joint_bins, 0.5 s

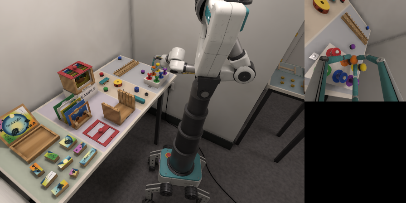R joints -43 -8 8 131 -37 -51 111, 264 -440 906, 50 -57 -65, -43 -82 38, 22, tips 0 -21 198, 10 5 198, -17 10 198. Torso joints 513. Base. Camera 180 680 1595, 5 -74 -68, -99 -11 4

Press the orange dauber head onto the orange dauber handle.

129 126 129 122 127 133 130 10 128 133 125 122 125 124 133 124 124 128 128 128 128
